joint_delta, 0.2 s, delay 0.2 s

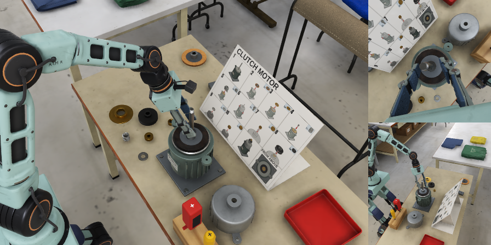R joints -36 17 -21 112 -21 39 67, 532 64 236, 34 -24 -91, -58 -81 0, 52. Torso joints 306. Base. Camera 141 -516 1130, 33 52 -79, 84 -54 0

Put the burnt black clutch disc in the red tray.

R500534497525493442521500
